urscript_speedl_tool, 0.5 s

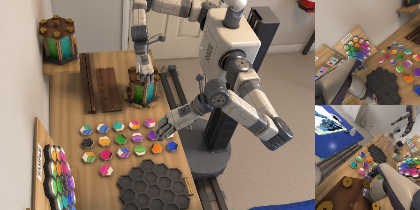R 60 1035 1077, 0 100 1, 32 1 -95, 18, tips 14 30 124, 24 63 125, 7 63 125, -10 40 60, -21 39 55. L 155 890 688, 0 100 0, 98 0 21, 96, tips 15 12 123, 21 -106 124, 4 -106 125, -13 -107 122, -28 -104 102. Base. Camera 1197, 8 74 67, 99 -11 0

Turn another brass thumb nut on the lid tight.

speedl(in_tool([-0.001, 0.000, 0.002, 0.00, 0.01, 1.56]), a=5) # right
rq_move(245) # right
set_thumb([0.000, 0.000, 0.000]) # right
set_index([0.000, 0.000, 0.000]) # right
set_middle([0.000, 0.000, 0.000]) # right
set_ring([0.000, 0.002, -0.003]) # right
set_little([-0.001, 0.003, -0.004]) # right
speedl(in_tool([0.000, 0.000, 0.000, 0.00, 0.00, 0.00]), a=5) # left
rq_move(0) # left
set_thumb([0.000, 0.000, 0.000]) # left
set_index([0.000, 0.000, 0.000]) # left
set_middle([0.000, 0.000, 0.000]) # left
set_ring([0.000, 0.000, 0.000]) # left
set_little([0.000, 0.000, 0.000]) # left
set_base([0.000, 0.000, 0.000])
